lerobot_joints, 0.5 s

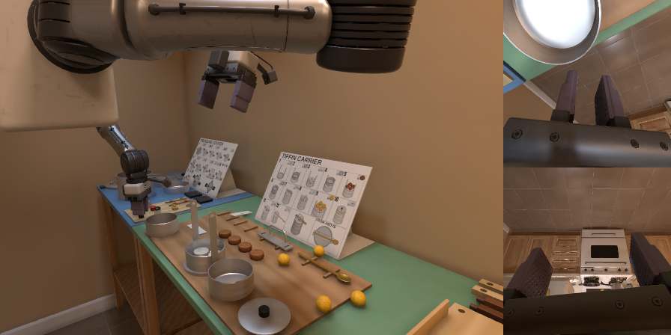R joints 79 52 -68 140 117 -104 81, 276 -195 1332, -36 0 -93, 18 -98 -7, 94. L joints 39 68 -102 130 32 -63 41, 208 301 974, 0 0 -100, -63 -78 0, 24. Torso joints 674. Base. Camera -31 -741 1331, 55 81 -21, 82 -57 -3
{"right_j1.pos": 78.9, "right_j2.pos": 51.6, "right_j3.pos": -68.3, "right_j4.pos": 139.5, "right_j5.pos": 117.1, "right_j6.pos": -103.7, "right_j7.pos": 81.2, "right_grip.pos": 100, "left_j1.pos": 39.3, "left_j2.pos": 68.1, "left_j3.pos": -102.1, "left_j4.pos": 130.1, "left_j5.pos": 31.6, "left_j6.pos": -63.0, "left_j7.pos": 40.7, "left_grip.pos": 25, "t1.pos": 674.2, "forward.pos": 0.0, "left.pos": 0.0, "turn_left.pos": 0.0}

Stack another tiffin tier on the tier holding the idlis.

{"right_j1.pos": 78.9, "right_j2.pos": 51.5, "right_j3.pos": -68.3, "right_j4.pos": 139.5, "right_j5.pos": 117.1, "right_j6.pos": -103.7, "right_j7.pos": 81.3, "right_grip.pos": 100, "left_j1.pos": 39.9, "left_j2.pos": 57.7, "left_j3.pos": -102.0, "left_j4.pos": 118.8, "left_j5.pos": 34.2, "left_j6.pos": -61.8, "left_j7.pos": 40.3, "left_grip.pos": 25, "t1.pos": 674.2, "forward.pos": -0.1, "left.pos": -0.1, "turn_left.pos": 0.0}
